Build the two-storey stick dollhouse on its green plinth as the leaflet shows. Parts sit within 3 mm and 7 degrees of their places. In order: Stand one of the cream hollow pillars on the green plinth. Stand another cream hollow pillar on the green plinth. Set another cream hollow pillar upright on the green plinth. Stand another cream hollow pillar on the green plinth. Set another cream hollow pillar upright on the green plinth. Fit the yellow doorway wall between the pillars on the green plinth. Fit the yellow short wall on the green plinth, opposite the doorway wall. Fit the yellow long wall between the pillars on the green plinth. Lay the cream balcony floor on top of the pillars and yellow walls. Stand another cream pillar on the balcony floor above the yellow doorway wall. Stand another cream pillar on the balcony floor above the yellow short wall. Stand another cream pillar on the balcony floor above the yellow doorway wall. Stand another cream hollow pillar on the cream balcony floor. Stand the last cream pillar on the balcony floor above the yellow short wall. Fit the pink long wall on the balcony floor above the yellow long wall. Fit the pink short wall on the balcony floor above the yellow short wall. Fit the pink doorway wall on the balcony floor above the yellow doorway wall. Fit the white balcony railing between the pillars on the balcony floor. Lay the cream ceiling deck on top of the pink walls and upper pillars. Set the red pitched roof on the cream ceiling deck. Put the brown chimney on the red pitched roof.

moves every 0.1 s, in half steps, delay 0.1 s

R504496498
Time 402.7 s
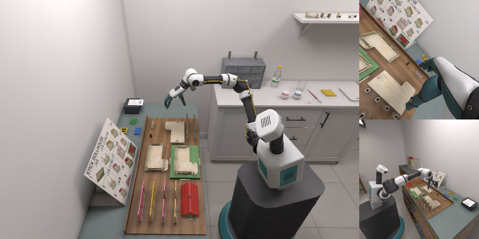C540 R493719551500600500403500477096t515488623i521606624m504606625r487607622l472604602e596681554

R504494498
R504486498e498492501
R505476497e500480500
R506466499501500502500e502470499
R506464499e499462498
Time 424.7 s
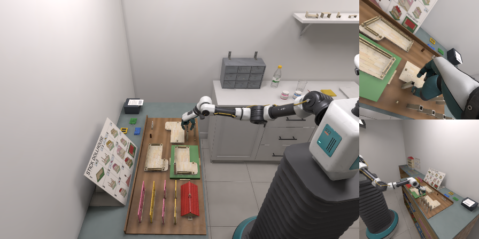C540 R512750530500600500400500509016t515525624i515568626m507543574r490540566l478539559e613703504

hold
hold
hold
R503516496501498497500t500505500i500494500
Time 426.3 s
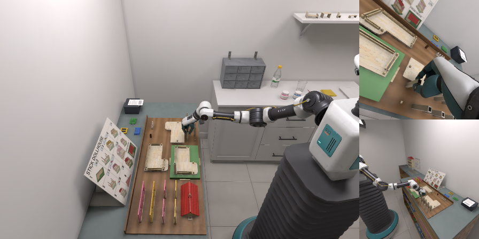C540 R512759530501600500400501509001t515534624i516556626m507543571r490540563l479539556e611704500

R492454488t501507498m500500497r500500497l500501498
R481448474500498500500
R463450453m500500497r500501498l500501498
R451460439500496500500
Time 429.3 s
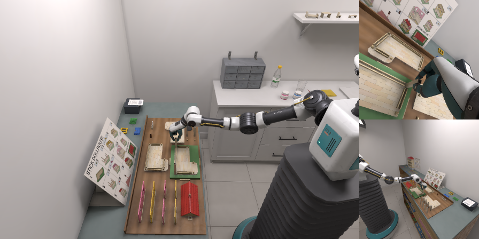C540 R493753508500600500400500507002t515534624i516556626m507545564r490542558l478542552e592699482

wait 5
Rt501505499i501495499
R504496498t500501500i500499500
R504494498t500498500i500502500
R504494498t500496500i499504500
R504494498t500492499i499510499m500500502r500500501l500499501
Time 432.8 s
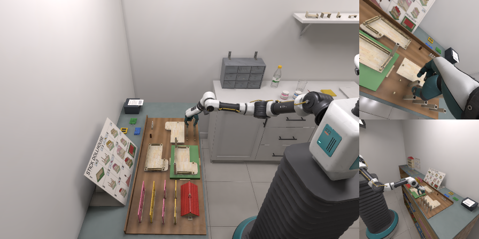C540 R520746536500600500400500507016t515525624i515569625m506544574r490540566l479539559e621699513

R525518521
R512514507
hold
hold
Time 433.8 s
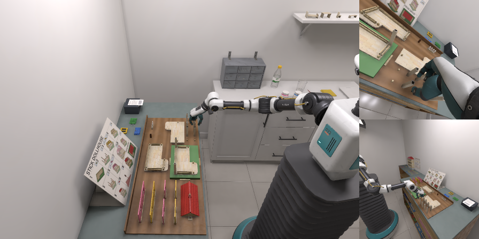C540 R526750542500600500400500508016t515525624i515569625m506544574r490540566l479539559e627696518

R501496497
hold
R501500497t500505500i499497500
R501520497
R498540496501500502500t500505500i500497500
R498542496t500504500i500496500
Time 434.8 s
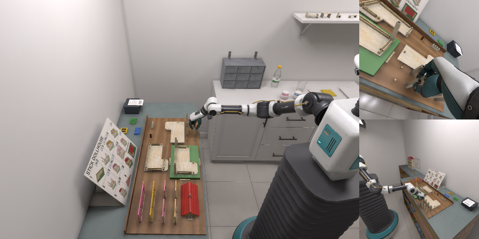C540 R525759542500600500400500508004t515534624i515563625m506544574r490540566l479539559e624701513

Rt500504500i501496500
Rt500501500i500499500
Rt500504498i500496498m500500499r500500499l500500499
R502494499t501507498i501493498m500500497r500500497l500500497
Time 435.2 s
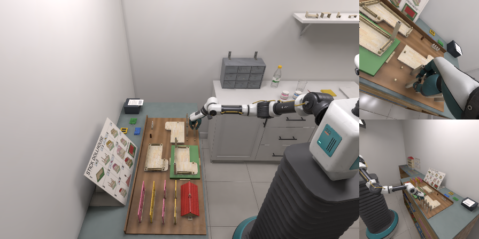C540 R525759542500600500400500508001t515536625i516561626m506544574r490540566l479539559e625701513

R502482499t501507498i501494498
R502466495m500500497r500500497l501500497
R502460481i501494498m500500497r500500497
R500462462499500503500m500500497l501501498
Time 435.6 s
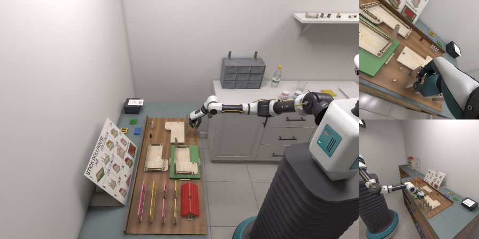C540 R525754540500600500400500508000t515537624i516560625m506544570r491540562l479539556e626699515

R499468436m500500497r500500497l500500498
R498472415499500503500
R497476400m500500497r499501498l500501498
R498480397501502502500
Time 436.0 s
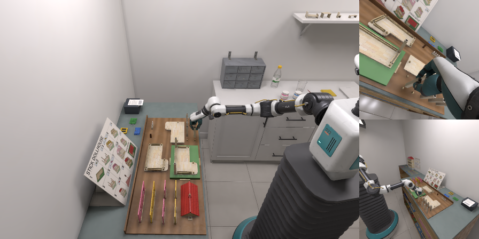C540 R524750527498600500400498508000t515536624i516560625m506544568r491540559l479540554e629701515

R497480395501502502500
R497480395499500503500m500500498r500501499
R497482395499500503500
R495486396500500504500
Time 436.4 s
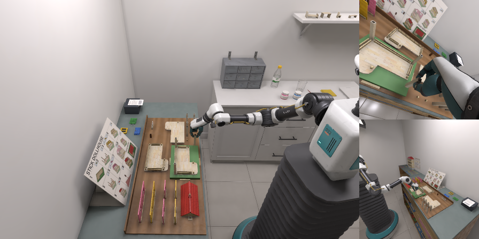C540 R523746503496600500400496509000t515536624i516560625m506544565r490541558l479541552e629713502

R495490396
R494494397499498503500
R494496397499498503500
R493496401
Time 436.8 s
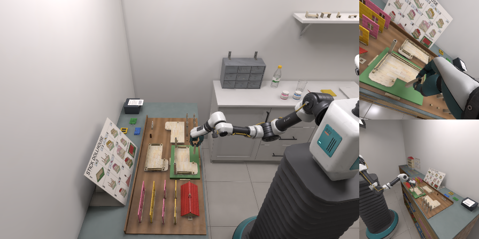C540 R522745484494600500401494509000t515536624i516560625m506544564r490541558l479541552e626720488

R494496403501500502500
R494496403
R496498416501500502500
R497500433
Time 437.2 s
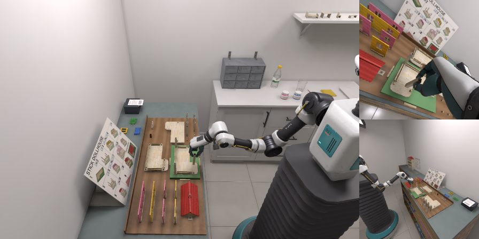C540 R520744464492600500401492509000t515537624i516560625m506544564r490541558l479541552e623725465

R499508456
R501510478499500503500
R501506493
hold
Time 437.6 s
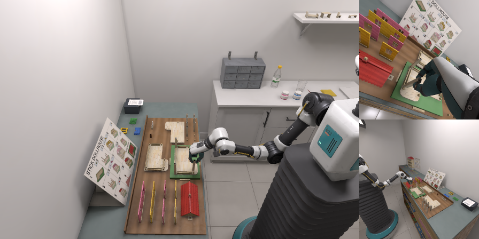C540 R519746457491600500401491509000t515537624i516560625m506544564r490541558l479541552e623726454

hold
hold
R501498497502498499500
R501500497503498496500
R502500499506498493500
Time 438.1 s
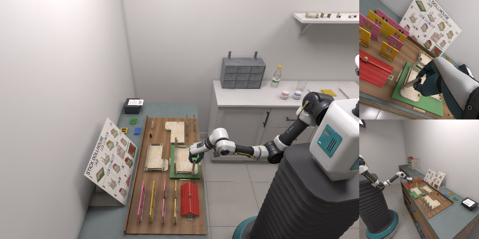C540 R519747457491600500401491508000t515536624i516560625m506544564r490541558l479541552e623726454

R502504499
R501506497
R504510498
R502510499
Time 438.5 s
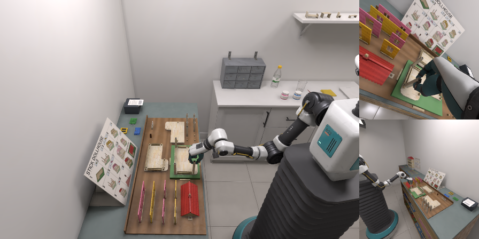C540 R519748457494600502400494507000t515537624i516560625m506544564r490541558l479541552e622726454

R502510499
R502508499
R502508499
R502508499
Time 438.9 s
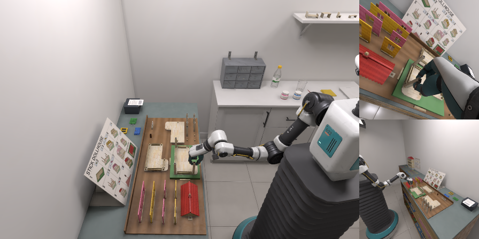C540 R520751457494600502400494507000t515537624i516560625m506544564r490541558l479541552e623726454

R502508499
R503508496
R501504497
hold
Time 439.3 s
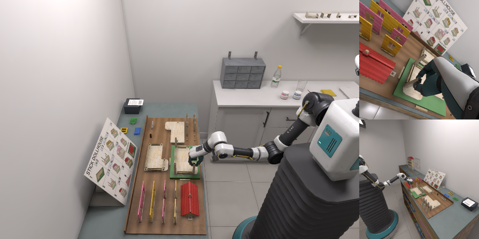C540 R520753457494600502400494507000t515537624i516560625m506544564r490541558l479541552e624726454

hold
Rt501506498i500495499r500501500
R502494499t501502499i500498499
Rt500499500i500501500r500499500
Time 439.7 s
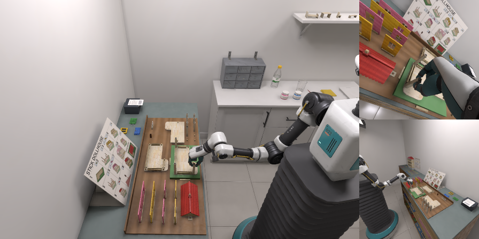C540 R519753457494600502400494507000t515537624i516560625m506544564r490542558l479541552e623726454

Rt500497500i500502500r500499500
R501494497t500495500i500504500
Rt500490500i500508500m500499503r500500502l500499502
Ri500506500m500499505r500499504l500499503
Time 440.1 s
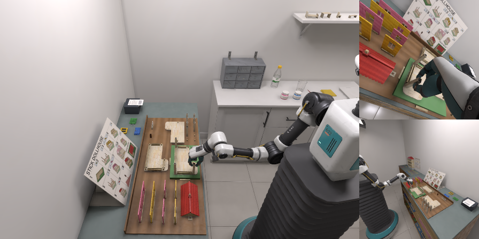C540 R519753457494600502400494507005t516534624i516562625m506544564r490541558l479541552e623726454

Ri499503500m500500504l500499503
R504494498m500500506
R504480498m500500502r500500502l500500502
R503466501m500500502r500500502
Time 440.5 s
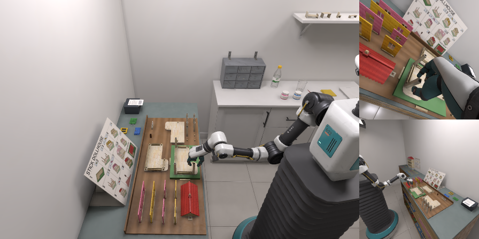C540 R519753457494600502400494507015t515525624i515568625m506543570r490540562l478540556e623726454

R499458521m500500502r500500502l500500502
R496460544r500500502
R494474576499500498500m500500502r500500502l500500502
R493490598m500501502r500500502
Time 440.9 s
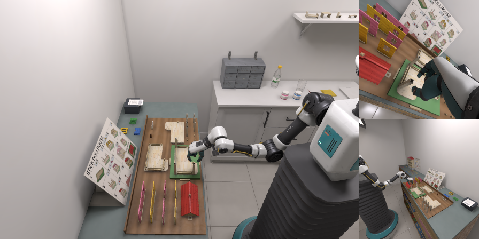C540 R519746461494600503400494507015t515525624i515568625m507543573r490540564l478540558e621725458

R492498610l501500501
R492500610499500498500
R492498610
R492500610
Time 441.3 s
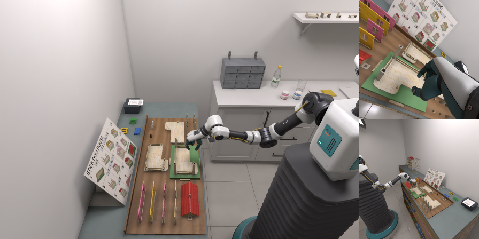C540 R517745486496600502400496507016t515525624i515568625m507544574r490540566l479540559e620719486

R490500606499500498500
R490500606500500496500
R491500608
R491500608499502498500
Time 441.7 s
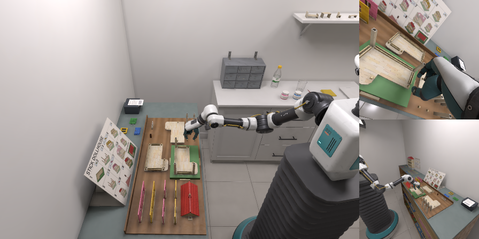C540 R515746506498600501400498507016t515525624i515568625m507544574r490540566l479540559e619712498

R492502601
R491500595
R494502582
R495502573502500499500
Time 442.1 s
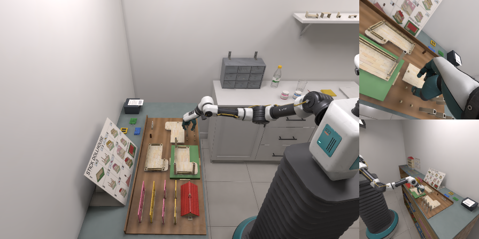C540 R513747528499600500400499508016t515525624i515568625m507544574r490540566l479540559e615703506

R496504553
R497502537
R500504520500502500500
R503506507
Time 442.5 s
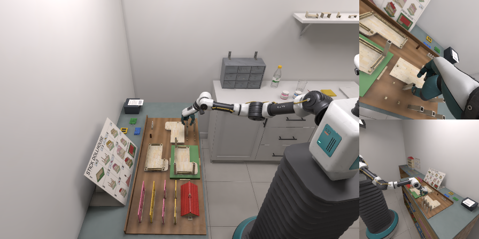C540 R512749541500600501400500508016t515525624i515568625m507544574r490540566l479540559e610698506

R504504498
R503500496
hold
hold
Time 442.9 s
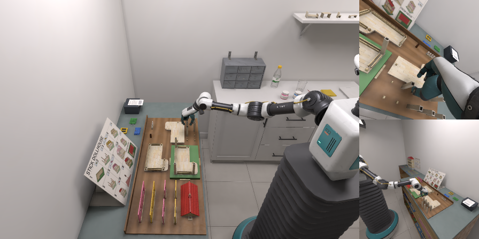C540 R512750542500600500400500508016t515525624i515568625m507544574r490540566l479540559e609697506

R504518498t499505500i500496500
R506540499
R505544497i500496500
R503528496t500504500i500496500
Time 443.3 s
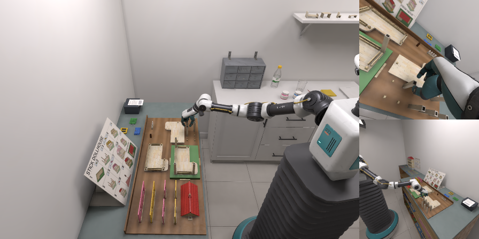C540 R512755542500600500400500508011t515529624i515565625m507544574r490540566l479540559e608698504

R503512496t500504500i500496500
Rt500504500i500496500
Rt500504500i500495500
Rt500504500i500495500
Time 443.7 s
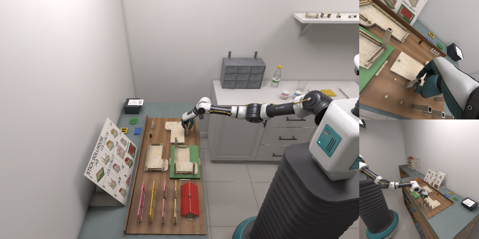C540 R512759542500600500400500508004t515533624i515561625m507544574r490540566l479540559e606698503

Rt500502500
Rt501504499i501496499m500500499r500500499
Rt501507497i501493497m500500497r500500497l500500497
hold
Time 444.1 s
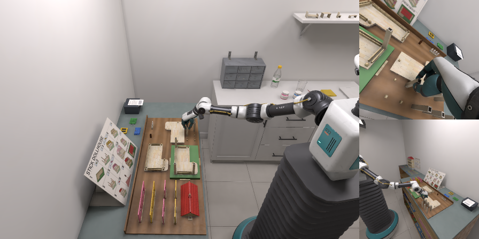C540 R512759542500600500400500508001t515535625i516558626m507544574r490540565l479540559e606698503

Rt500509498i501492498m500500497r500500497
R504494498m500500497r500500497l500500498
Rm500500497l500500498
Rt501508498m500500497r500500497l500501498
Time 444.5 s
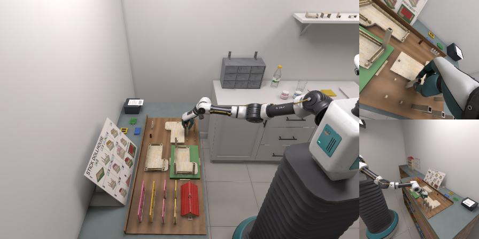C540 R512759542500600500400500508001t515535624i516558626m507544570r490540562l479540556e606698503

hold
Rm500500497r500501498l500501498
R504490498
R504480498
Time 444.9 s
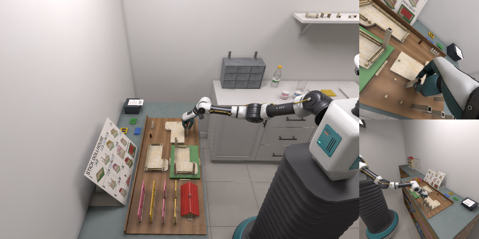C540 R512759542500600500400500508001t515535625i516558626m507544566r491541559l478541553e606698503

R504468494m500500498r499501499l500500499
R506460489
R507460477
R506468462
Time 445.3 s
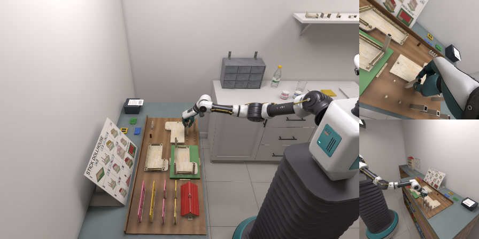C540 R513752540500600501400500508001t515535625i516558626m507544564r490541558l478541552e610699506

R507474444
R508476432
R510476422501500502500
R510474413
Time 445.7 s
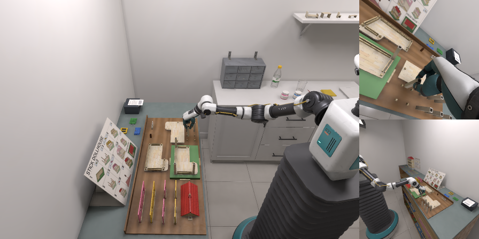C540 R514748529500600501400499509001t515535625i516558626m507544564r490542558l478541552e615702506

R509476405499500503500
R509482396499500503500
R513488390
R514492389501500502500
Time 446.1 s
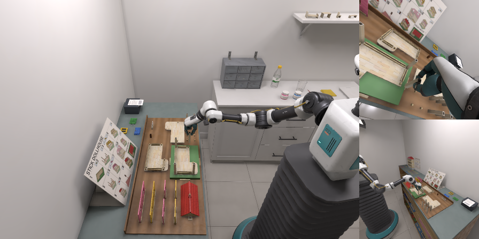C540 R515744509497600501400497509001t515535625i516558626m507544564r490542558l478541552e619709501

R517494390
R519498390501498502500
R518498401
R516500415
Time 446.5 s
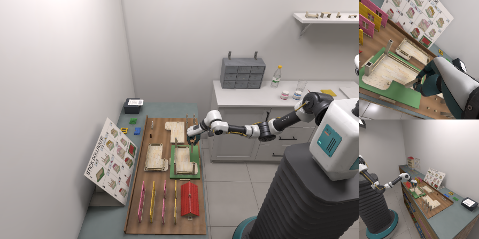C540 R518744486496600502400496508001t515535625i516558626m507544564r490542558l478541552e621719486

R510504440498498501500
R506510466
R505510487
R504506494
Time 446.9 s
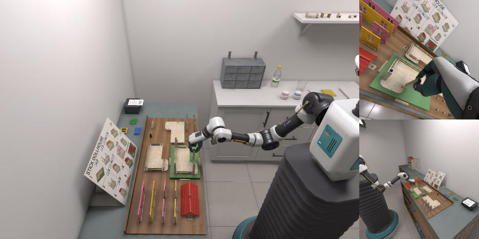C540 R520746476496600501400496507001t515535625i516558626m507544564r490542558l478541552e622723474

hold
R501496497
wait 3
R500496500
hold
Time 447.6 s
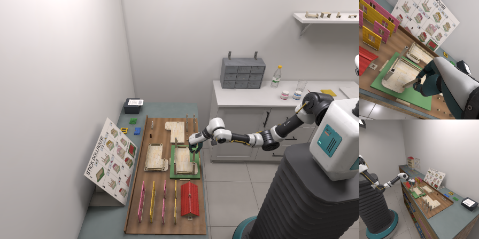C540 R520746475496600501400496507001t515535625i516558626m507544564r490542558l478541552e622724474

hold
R501498497
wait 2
R501498497
R501500497
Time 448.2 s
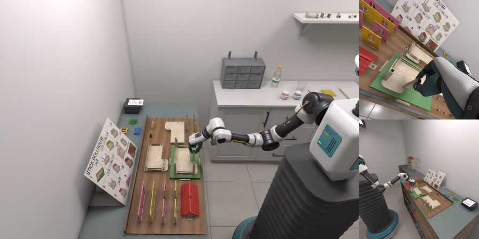C540 R520747475496600501400496507001t515535625i516558626m507544564r490542558l478541552e622723474

R501504497
R502508499
R502510499
R502508499
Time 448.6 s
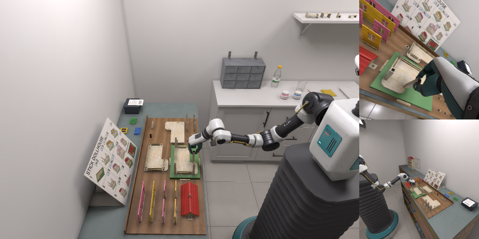C540 R520749475496600501400496507001t515535625i516558626m507544564r490542558l478541552e623724474

R501508497
R501508497
R501510497
R502508499
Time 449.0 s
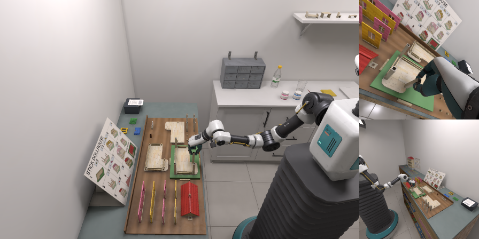C540 R519751475496600501400496507001t515535625i516558626m507544564r490542558l478541552e623724473

R502508499
R502508499
hold
R501500497
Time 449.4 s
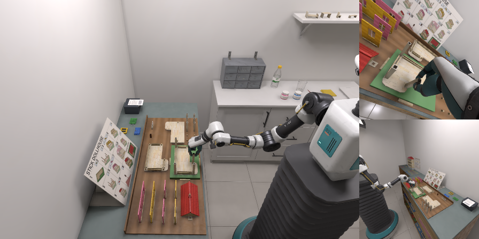C540 R519753476496600501400496507001t515535625i516558626m507544564r490542558l478541552e623724473

hold
hold
R502498499t502507498i501493498r500501500
R502496499t501503499i501497499
Rt500499500i500501500r500499500
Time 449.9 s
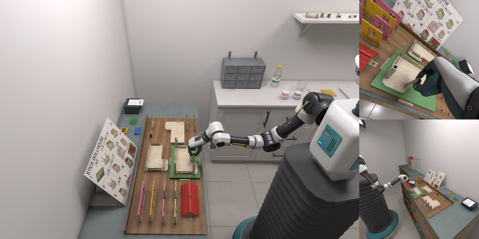C540 R519753476496600501400496507002t515535625i516559626m507544564r490542558l478541552e623724473

R501494497t500497500i500503500r500499500
Rt500495500i499504500
Rt500490499i499510499m500499503r500500502l500499502
Rt500492500m500499505r500500504l500499504
Rt500496500i500505500m500500504r500499503l500499503
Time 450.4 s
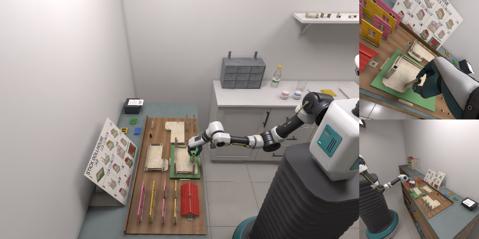C540 R519753475496600501400496507009t515529624i515564626m507544565r490541558l478541553e623724473

Ri500501500m500500502r500500502
R502494499m499500502r500500502l501500502
R502480499i500499500r500500502
R503464501m500500502r500500502
